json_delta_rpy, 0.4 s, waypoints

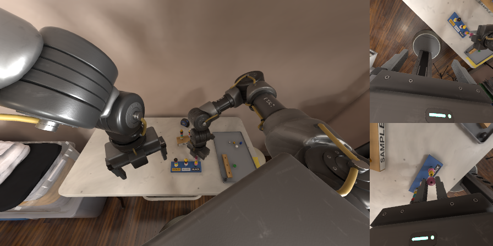R 385 -255 135, 0 0 -100, -95 -32 0, 20. L 317 -10 430, 0 0 -100, 0 -100 0, 110. Base. Camera 120 -38 780, 60 -32 -73, -47 -88 0

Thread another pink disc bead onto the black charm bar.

{"right": {"position": {"x": 0.4, "y": -0.2, "z": -26.7}, "rotation": {"roll": 0.0, "pitch": -0.1, "yaw": 0.0}, "grip": 0.00}, "left": {"position": {"x": -0.2, "y": -0.3, "z": 0.6}}}
